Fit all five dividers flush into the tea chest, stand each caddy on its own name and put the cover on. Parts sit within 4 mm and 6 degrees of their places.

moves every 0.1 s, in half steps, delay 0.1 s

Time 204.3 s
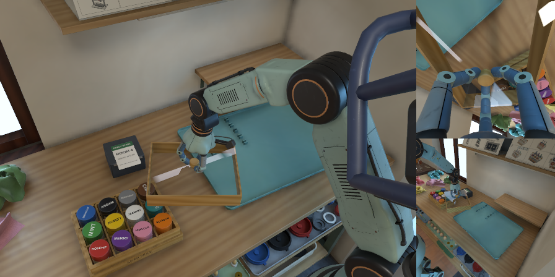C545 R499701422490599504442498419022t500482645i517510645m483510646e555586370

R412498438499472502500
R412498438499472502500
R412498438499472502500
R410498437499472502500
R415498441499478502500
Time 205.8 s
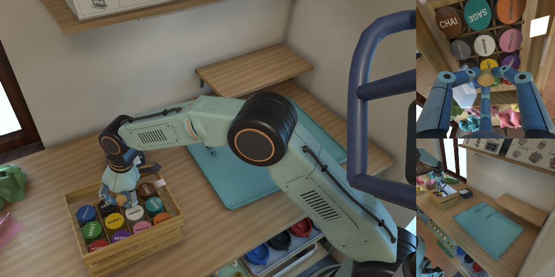C545 R452703389490599499480497402022t500482645i516510645m483510646e531600359

R501510498500498500500
R500520500
R500526500500498500500
R500524500t500526485m535481472
R500516500
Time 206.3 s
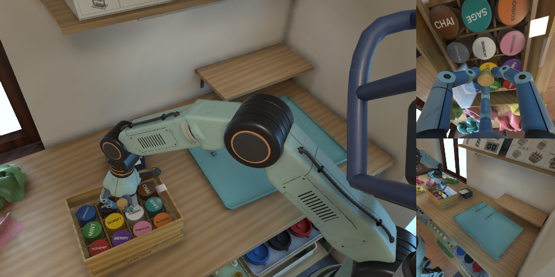C545 R453708389490599499481497402022t500482645i516510645m483510646e529602360

R500512500
R500514500
R500522500
R502530501
R502526501
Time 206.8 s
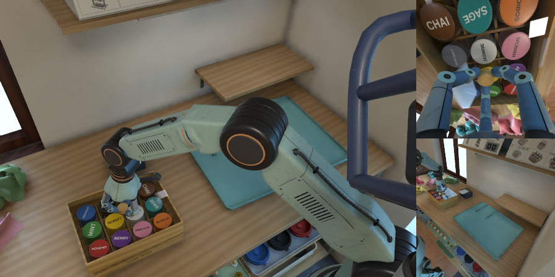C545 R452715389490599499482497402022t500481645i517510645m483510646e527606361

R500520500
R501510498
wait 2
R500504500t500520490i474486483m528484481
R500502500t500507497i490495495m511494495
Rt500499500i501500500m499500500
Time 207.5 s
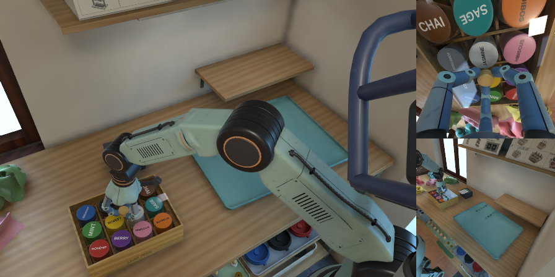C545 R452717389490599499482497402024t500481646i517510646m482510646e526607361

Rt500497500i502501500m498502500
R500492500t500495500i504502500m496502500
R501478498t500482500i515509500m485509500
R503450499t500481500i517510500m483510500
R508428497t500486500i513507500m487507500
R525414489i506503500m495503500
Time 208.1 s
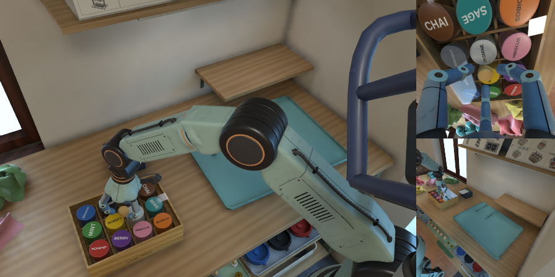C545 R453712389490599499482497402053t500465646i529517646m470517646e528604360

R541414481t500499501i502501501
R555424476
R561440473
R553456476
R544464480
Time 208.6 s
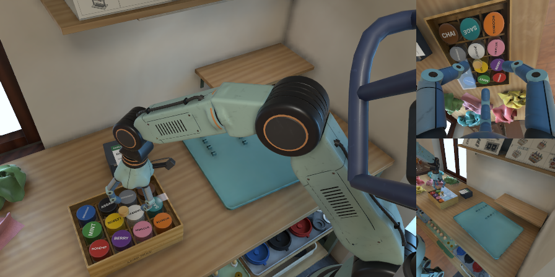C545 R465690384489599499481497402065t500460647i535520647m465520646e544585353

R530476487
R517486492
hold
R503498499
R500500500
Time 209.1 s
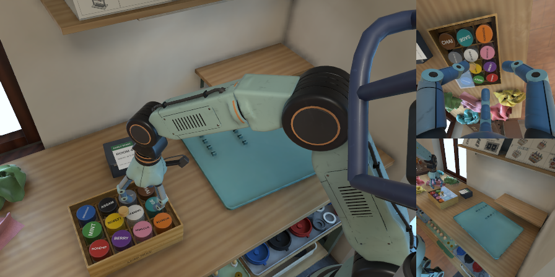C545 R471685381490599499482497402065t500460647i535520647m465520646e549581351

hold
hold
hold
hold
hold
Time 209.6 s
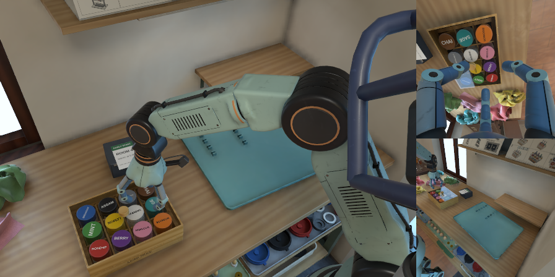C545 R471685381490599499482497402065t500460647i535520647m465520646e549582351

hold
hold
hold
hold
hold
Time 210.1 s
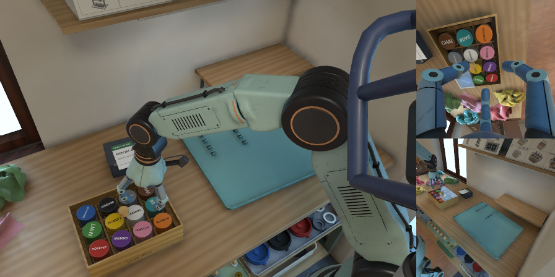C545 R471685381490599499482497402065t500460647i535520647m465520646e548582351

done
